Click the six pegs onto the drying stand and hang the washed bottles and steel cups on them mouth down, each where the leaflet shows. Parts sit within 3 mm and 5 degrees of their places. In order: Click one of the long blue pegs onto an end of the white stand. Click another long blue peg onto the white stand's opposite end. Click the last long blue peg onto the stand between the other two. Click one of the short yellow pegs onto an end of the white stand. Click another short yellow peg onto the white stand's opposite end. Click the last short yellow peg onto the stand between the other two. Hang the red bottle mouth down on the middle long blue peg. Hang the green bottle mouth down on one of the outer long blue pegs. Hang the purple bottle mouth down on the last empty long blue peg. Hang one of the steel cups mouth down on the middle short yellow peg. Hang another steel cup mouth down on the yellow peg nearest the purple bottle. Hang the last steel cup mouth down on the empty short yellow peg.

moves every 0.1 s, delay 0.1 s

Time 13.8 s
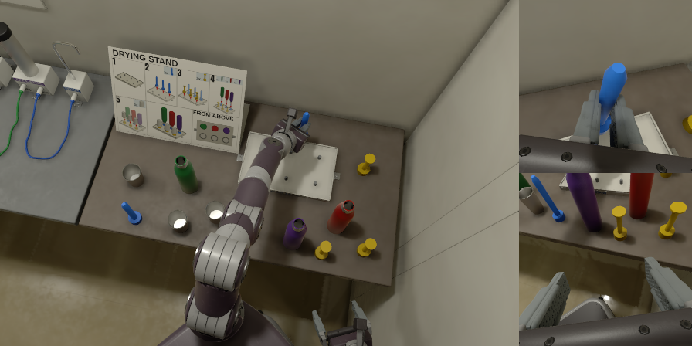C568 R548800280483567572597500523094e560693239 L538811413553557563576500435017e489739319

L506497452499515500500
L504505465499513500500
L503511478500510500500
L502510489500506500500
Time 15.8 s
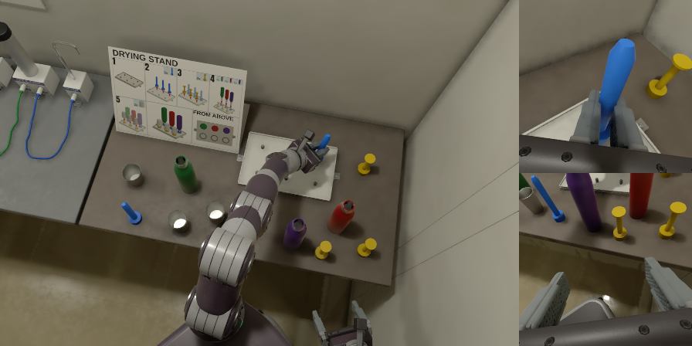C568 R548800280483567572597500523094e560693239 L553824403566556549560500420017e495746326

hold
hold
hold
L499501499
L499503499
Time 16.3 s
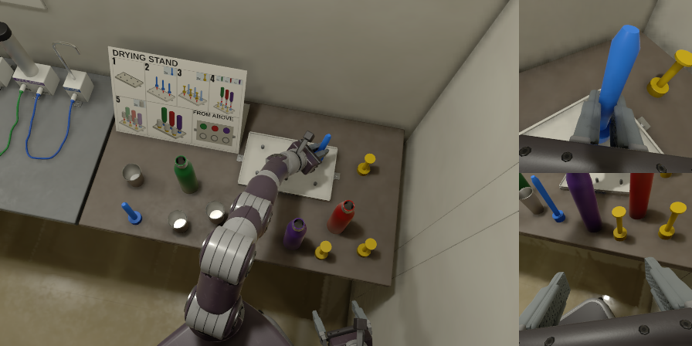C568 R548800279483567572597500523094e560693239 L553825403566556549559500420017e495747326

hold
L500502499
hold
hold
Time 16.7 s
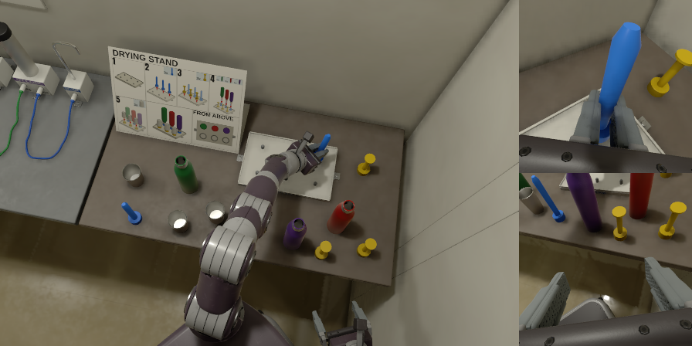C568 R548800279483567572597500523094e560693239 L553825403567556549559500420017e495747326

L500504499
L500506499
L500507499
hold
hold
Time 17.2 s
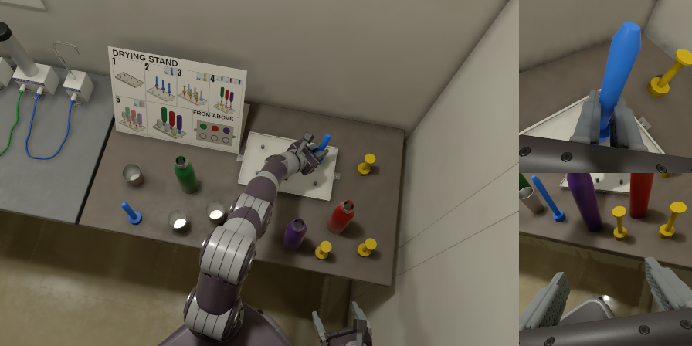C568 R548800279483567572597500523094e560693239 L553825403567555550559500420017e495748326

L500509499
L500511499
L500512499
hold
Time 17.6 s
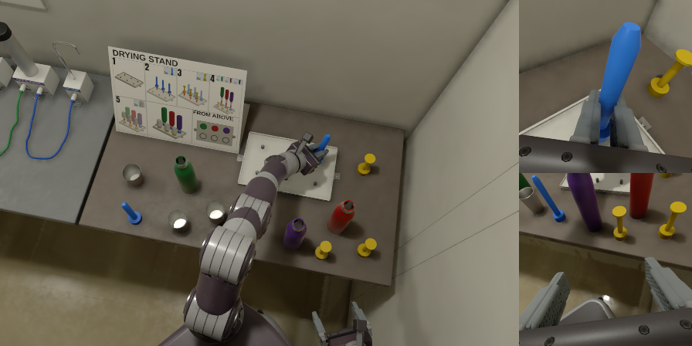C568 R548800279483567572597500523094e560693239 L553825403567554550559500420017e494749326

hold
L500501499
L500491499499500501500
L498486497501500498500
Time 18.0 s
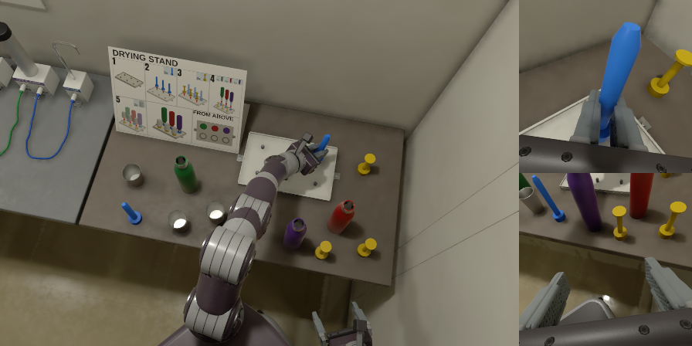C568 R548800280483567572597500523094e560693239 L553825403567556549559500420017e494746326

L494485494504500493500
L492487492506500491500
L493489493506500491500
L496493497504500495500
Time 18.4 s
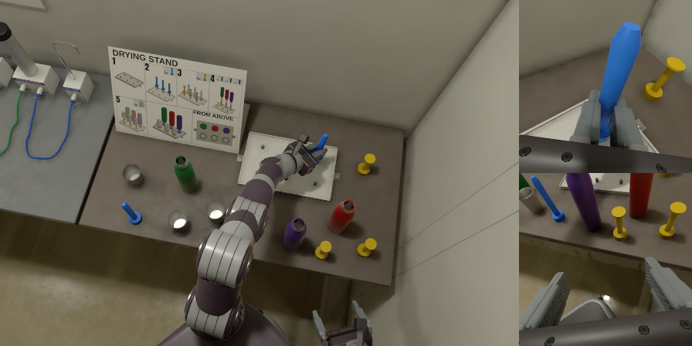C568 R548800279483567572597500523094e560693239 L550820401571546553560499420017e491747322

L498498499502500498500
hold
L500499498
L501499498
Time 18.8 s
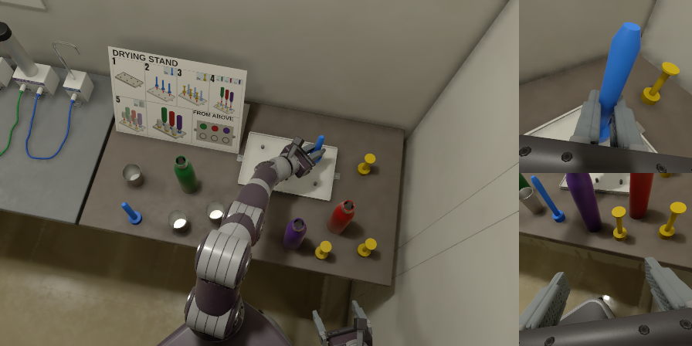C568 R548800280483567572597500523094e560693239 L549819401573543554560499420017e490748321

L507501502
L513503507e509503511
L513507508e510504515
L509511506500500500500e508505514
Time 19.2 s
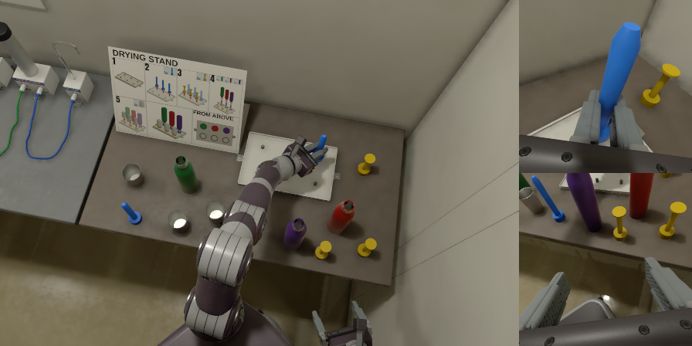C568 R548800279483567572597500523094e560693239 L553821403573543554560499420017e493749325

L504512502
L500510499
L499509498
L500509498
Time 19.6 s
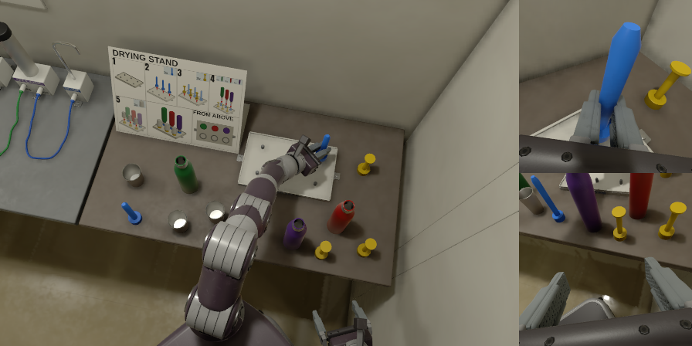C568 R548800279483567572597500523094e560693239 L555826404573543553560499420017e494753327

L500509499
L501511498
L501514498e502507506
L502516498e503507507
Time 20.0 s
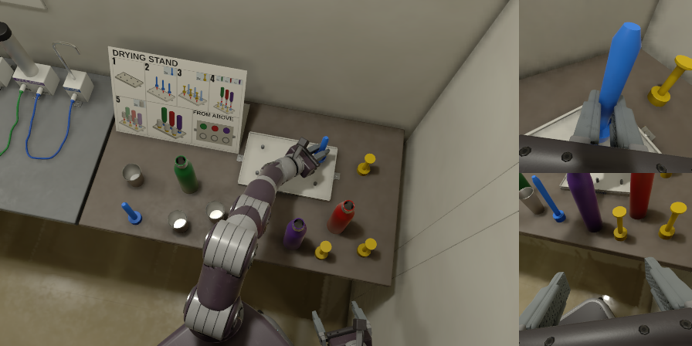C568 R548800279483567572597500523094e560693239 L554828404573542554560500420017e495755328

L502517498
hold
hold
hold
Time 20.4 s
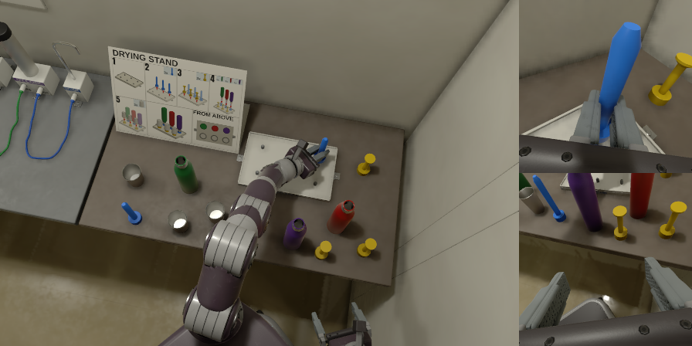C568 R548800279483567572597500523094e560693239 L554829404573541555560500420017e495755329

L501508498
L501504498499500500500
L501500497500500500500
L501496497
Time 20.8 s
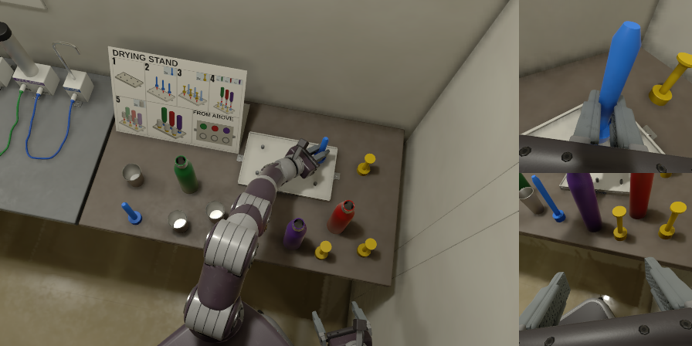C568 R548800279483567572597500523094e560693239 L554829404573541554560500420017e495754329

hold
hold
hold
hold
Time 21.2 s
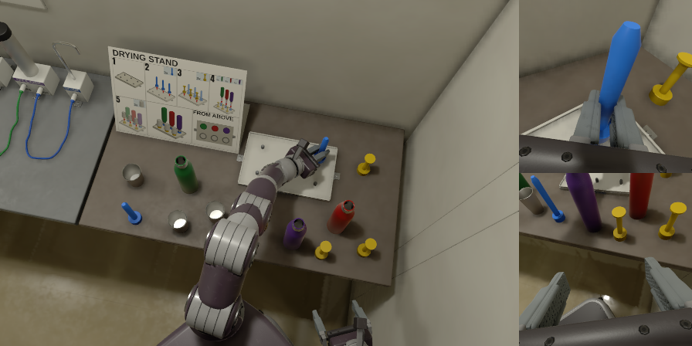C568 R548800280483567572597500523094e560693239 L554829404573542555560500420017e495754328

L500498498500500500500
hold
hold
hold
L500499499
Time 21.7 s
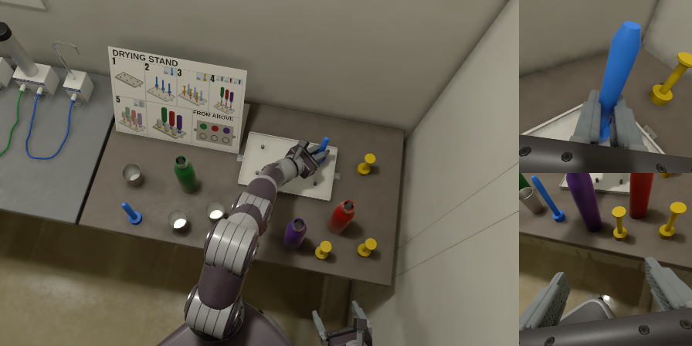C568 R548800280483567572597500523094e560693239 L554829404573542555560500420017e495754328

hold
hold
hold
L500499499500500500533
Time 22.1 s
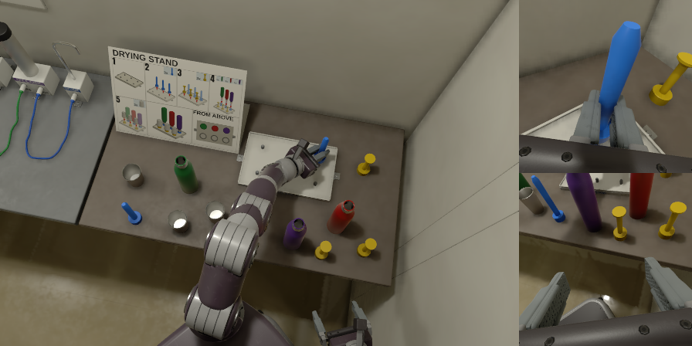C568 R548800280483567572597500523094e560693239 L554829404573542555560500420017e495754329

L500498498
L500496498500500499500
L500496498
L500497498501501499500
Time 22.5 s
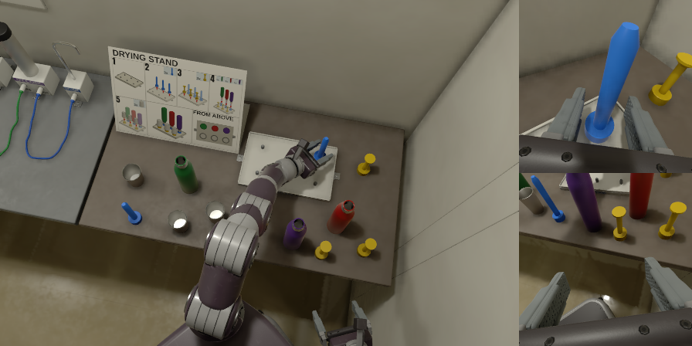C568 R548800279483567572597500523094e560693239 L554828404573541555560500420050e495754328

hold
L500499499500500500500
hold
hold
L494493495
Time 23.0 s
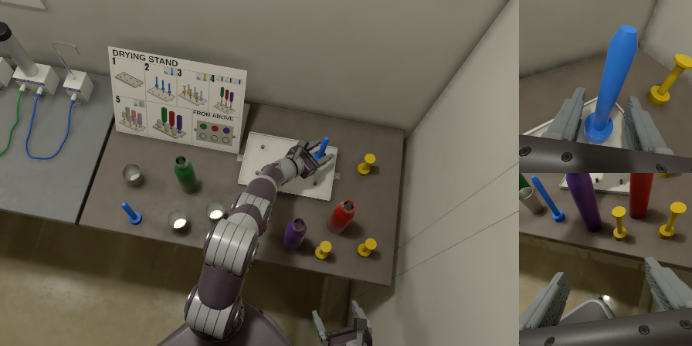C568 R548800280483567572597500523094e560693239 L555828404573541554560500420050e495754329

L484486489
Re500500499 L472478484500497500500e487471488
L462474480499493501500
L456473479498489502500
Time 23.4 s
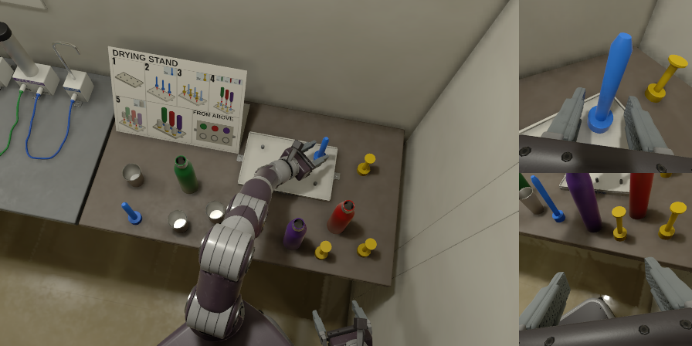C568 R548800280483567572597500523094e560693239 L544820399570542558564500423050e490743323

L453475479498487503500
L451476481498485503500
L450477482498485502500
L449478482497485502500
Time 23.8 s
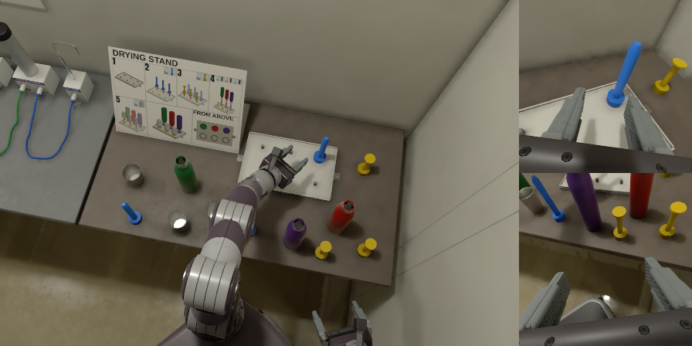C568 R548800279483567572597500523094e560693239 L526812392558545568576500435050e483725314

L447478482497485502500
L447479482497485502500
L446480482497485502500
L446482482497485502500
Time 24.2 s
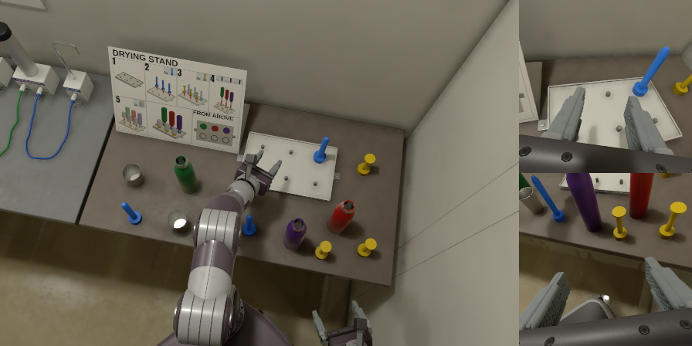C568 R548800279483567572597500523094e560693239 L504803384541549577588500453050e477713304

L446483482497484502500
L445485482497484502500
L444487482497485502500
L444490481496485501500
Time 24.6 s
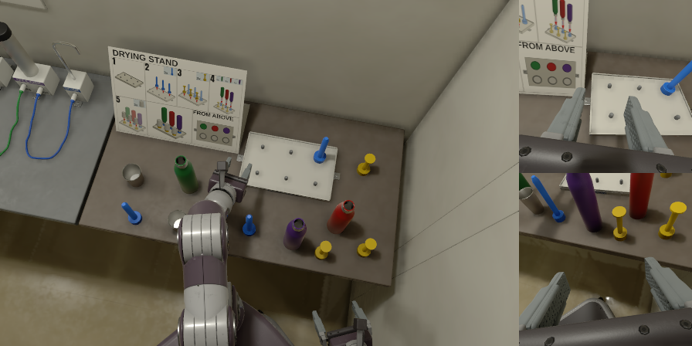C568 R548800279483567572597500523094e560693239 L479796376520554582597501475050e471701301

L444492480496484501500
L444497479497484501500
L444502477497484501500
L446506473497485500500
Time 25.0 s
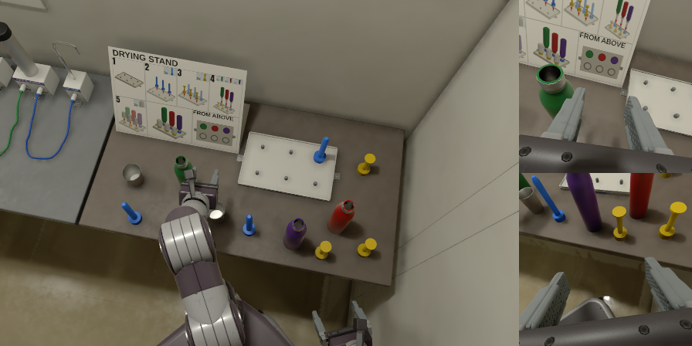C568 R548800279483567572597500523094e560693239 L456794368502558581600500497050e465696298

L447509470496485500500
L450512468496484500500
L452514466497484500500
L453517465497484500500
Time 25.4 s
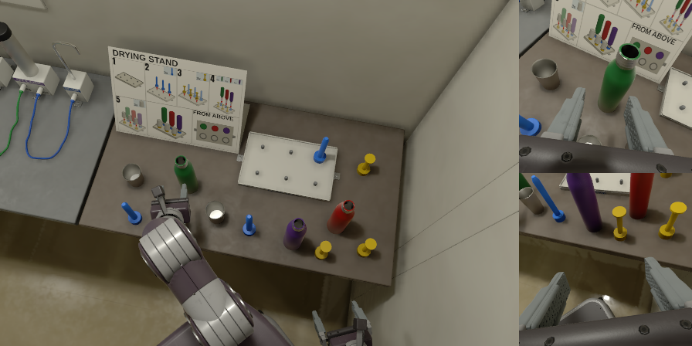C568 R548800279483567572597500523094e560693239 L437798357488562578599500515050e457697295

L454519464496484500500
L457521468496486500500
L461521474497490500500
L468521484498494500500
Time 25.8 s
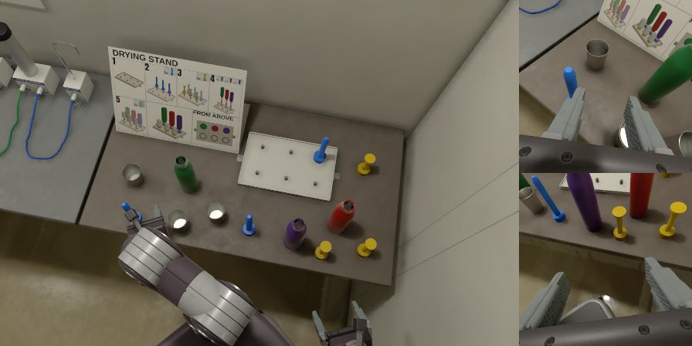C568 R548800279483567572597500523094e560693239 L417808343474565571594500535050e447703292

L477519494
L486513500
hold
L500501499
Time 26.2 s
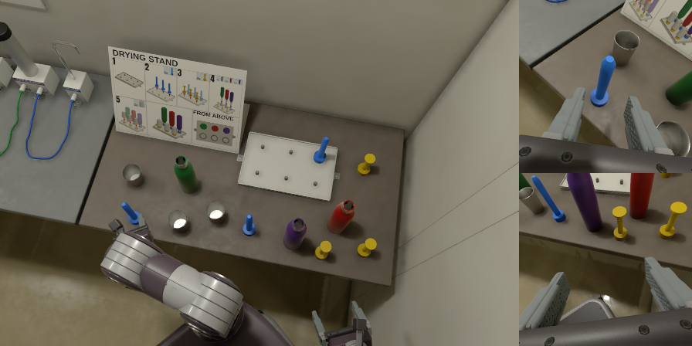C568 R548800279483567572597500523094e560693239 L410814342472566570593500537050e441708293

hold
L500499499
hold
Re495500493 L499501501500500500520e504503500
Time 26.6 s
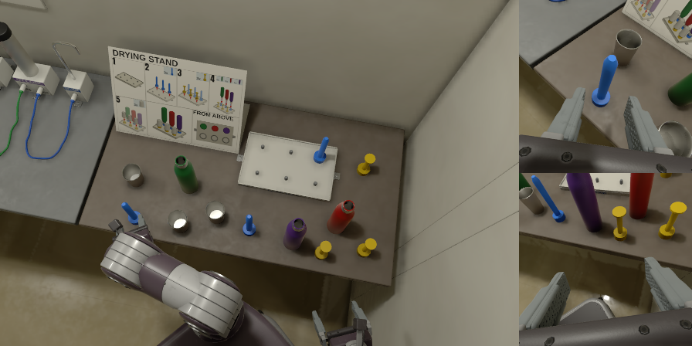C568 R548800279483567572597500523094e560693239 L410814342472566570593500537050e441708293

L497507508e500509505
L495514514
L493519520
L492522521
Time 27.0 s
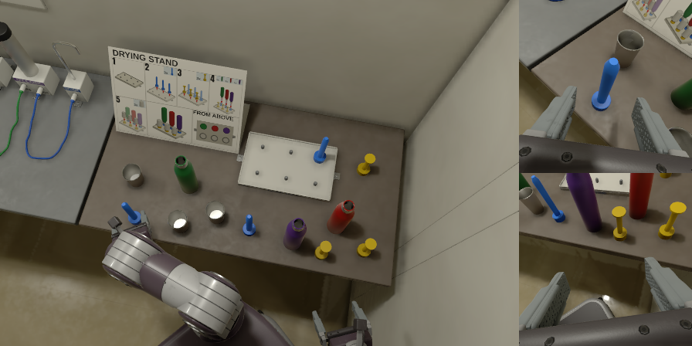C568 R548800279483567572597500523094e558693237 L408819347472566570593500537070e439714297

L493520519
L495514513
L498506506
hold
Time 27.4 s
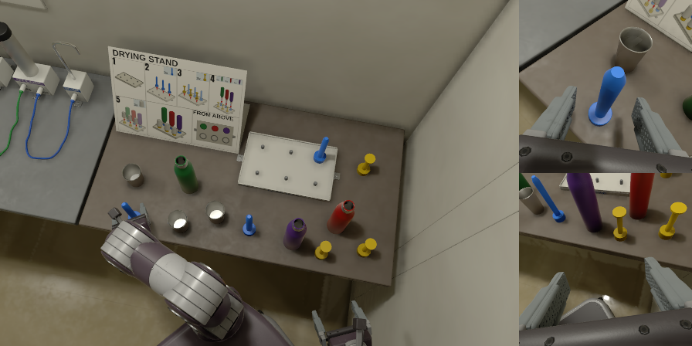C568 R548800279483567572597500523094e559693237 L406826353472566570593500537070e436721302

hold
hold
L500500500
L500500500501500500460
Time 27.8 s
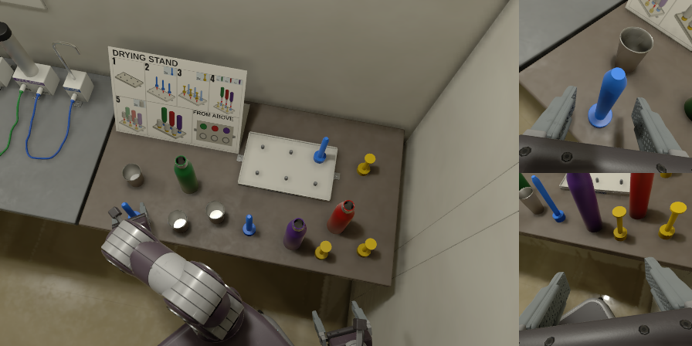C568 R548800279483567572597500523094e559693237 L406826353472566570593500537070e436721302

L501499499501500500460
L501499499500499500460
L501499499500500500470
L501499499500500500500
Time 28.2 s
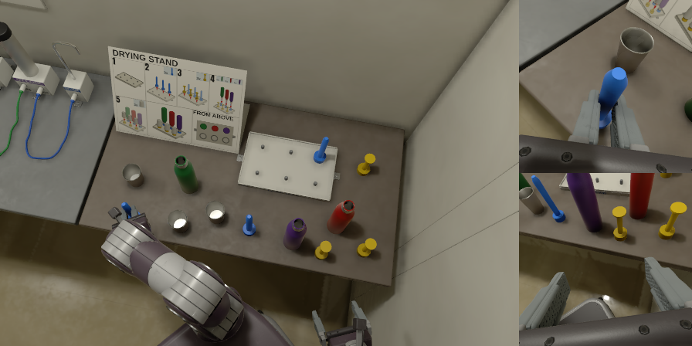C568 R548800279483567572597500523094e559693237 L406826353472565570593500538017e436721302

hold
hold
L503491499
L507478499500501500500
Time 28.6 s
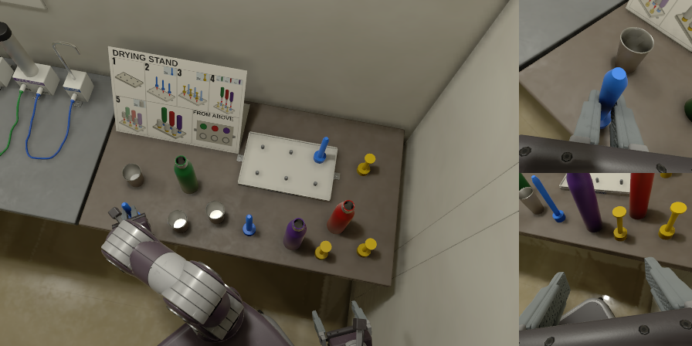C568 R548800279483567572597500523094e559693237 L406824353471566570592500538017e437720302

L517466500500504500500
L529460500500509500500
L540461500500512500500
Re500500499 L546464501500514500500e521465493
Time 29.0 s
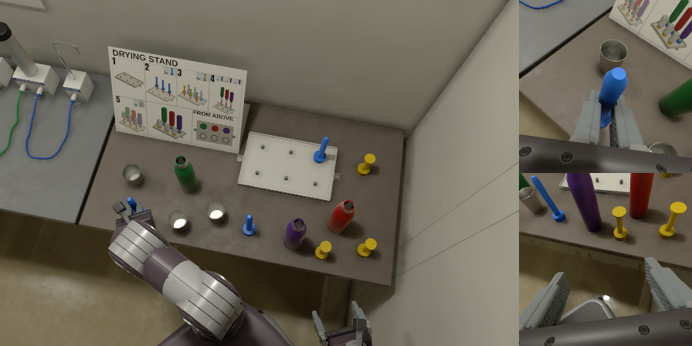C568 R548800279483567572597500523094e559693237 L417810353478566572596500529017e446706297

L550468503500514500500
L552472505501514499500
L553478510501514499500
L554482515500514500500
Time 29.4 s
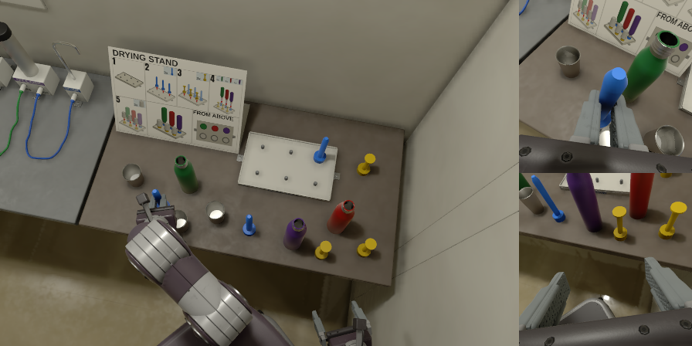C568 R548800279483567572597500523094e558693237 L440798356494566575600501508017e457695295

L553489523500514500500
L551497529501514499500
L548504533501514499500
L545508536500514499500
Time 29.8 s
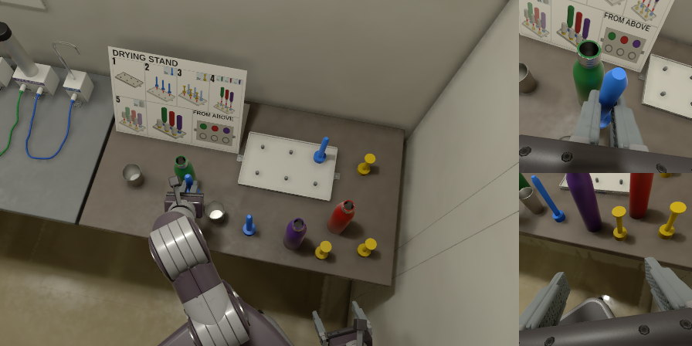C568 R548800279483567572597500523094e558693237 L461797368508566575599501489017e465695299

L544510537500514499500
L543509538501514500500
L542509538501514500500
L542509538501514499500
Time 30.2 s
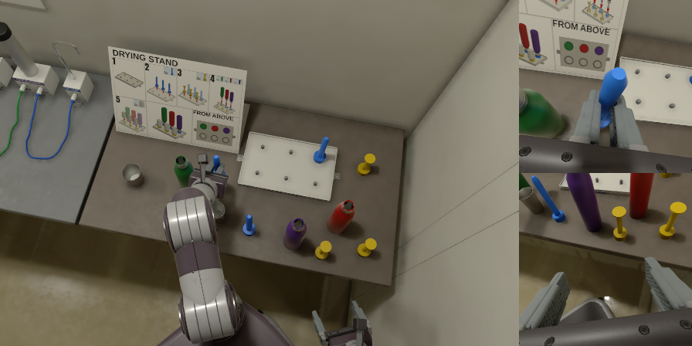C568 R548800279483567572597500523094e558693237 L476801382521566572596501472017e469700311

L542510537500514499500
L541510538501513500500
L538512535501512500500
L534513532501512500500
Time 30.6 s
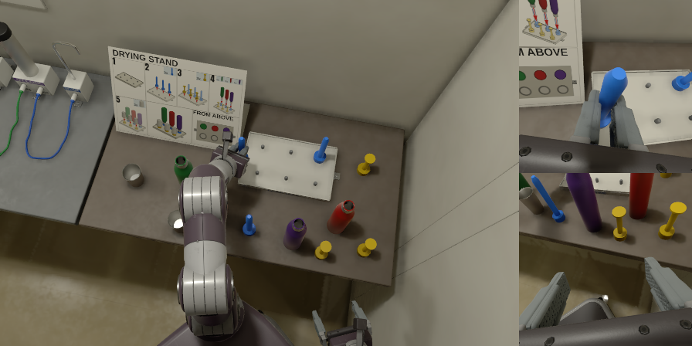C568 R548800279483567572597500523094e558693237 L493807398534566567589500455017e474708325

L527514524501510500500
L518515516500507500500
L510512508500505500500
L504505502
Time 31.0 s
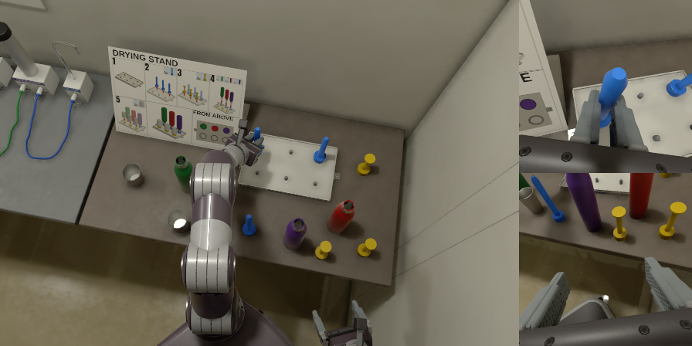C568 R548800280483567572597500523094e558693237 L502813406542566562583500444017e476716333

L501500499
hold
hold
hold
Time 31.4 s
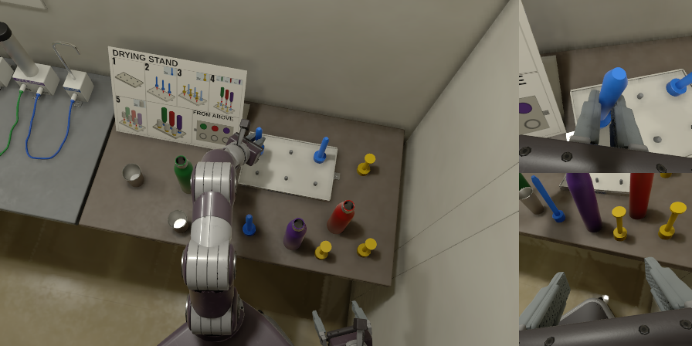C568 R548800279483567572597500523094e558693237 L502813406542566562583500444017e476716333

L505500507501500499500
L509501514
L510505514
L508508511
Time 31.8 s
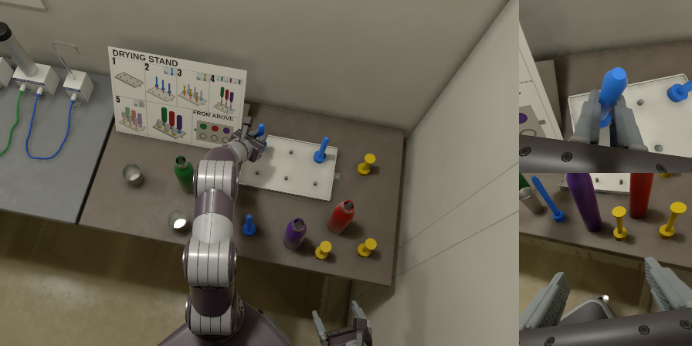C568 R548800280483567572597500523094e558693237 L505815411542566562583500444017e478719336

L504510506501499499500
L501510501
L499510498
L500509498
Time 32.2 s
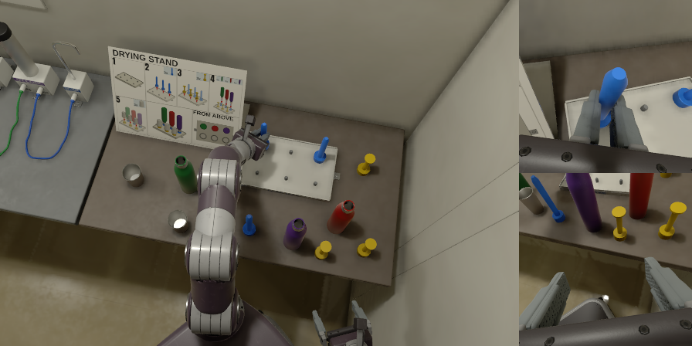C568 R548800279483567572597500523094e558693237 L506820413542565563583500445017e479724338

L500510498
L500510498
L500512499
L500515499
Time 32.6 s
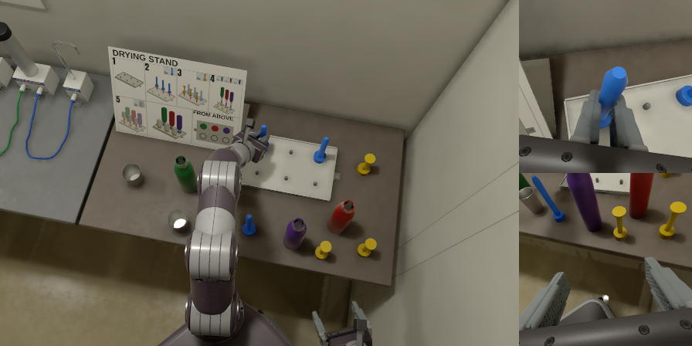C568 R548800279483567572597500523094e558693237 L506823413543564564583500445017e478727339

L500513499
hold
hold
L500508499
L500504499499500500500
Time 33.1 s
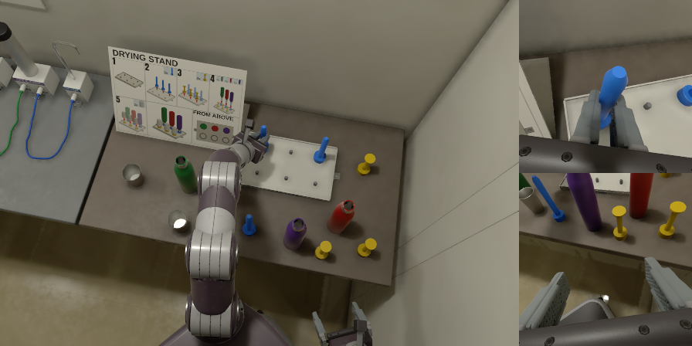C568 R548800279483567572597500523094e558693237 L506823413543564564583500445017e478727339

L500500499500500500500
L500497499
L500496499
hold
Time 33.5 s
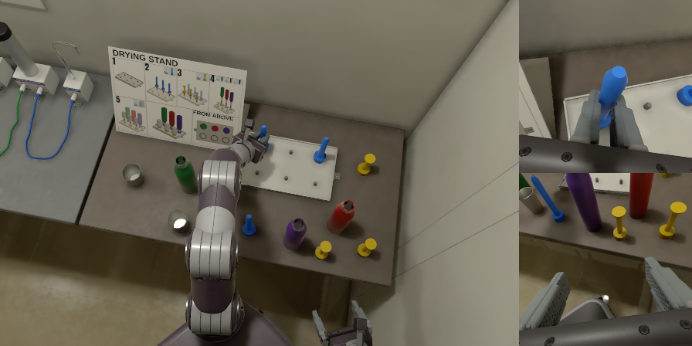C568 R548800280483567572597500523094e558693237 L506823413543564564583499445017e478726339

hold
L500498498
hold
hold
hold
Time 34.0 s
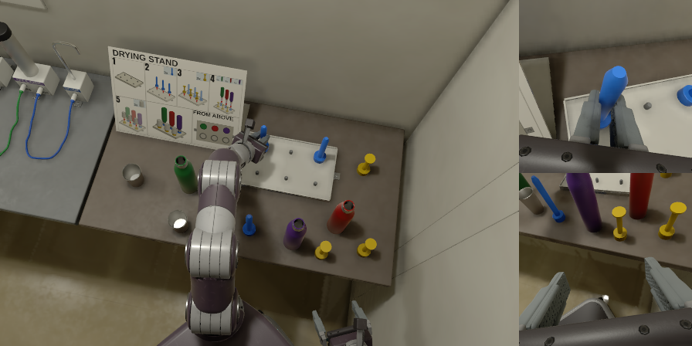C568 R548800280483567572597500523094e558693237 L506823413543564564583500445017e478727339

L500498498500500500533
L500497499
L499497498
L499498499501500499500
